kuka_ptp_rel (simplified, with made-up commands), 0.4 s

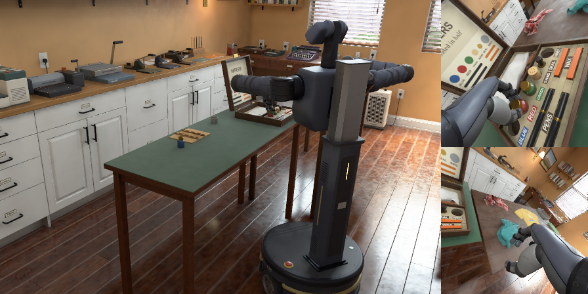R joints 125 84 -118 120 60 -62 53, 520 -399 983, 17 -3 -98, 97 -16 18, 39, tips 15 20 124, 24 74 126, 7 74 125, -10 40 66, -21 39 59. L joints 83 12 -95 90 46 -78 84, 585 -38 845, 1 0 -100, -100 0 -1, 18, tips 15 -31 125, 24 -63 126, 6 -64 126, -10 -43 56, -22 -42 51. Torso joints 612. Base. Camera -1413 1160 1510, 85 -37 -37, -39 -92 3

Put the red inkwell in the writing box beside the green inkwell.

R: GRIP(39.2)
L: GRIP(26.1)
L: SET_thumb({thumb_x -0.6, thumb_y 12.2, thumb_z 2.3})
L: SET_index({index_x 1.2, index_y -8.8, index_z 1.3})
L: SET_middle({middle_x 0.0, middle_y -8.6, middle_z 1.4})
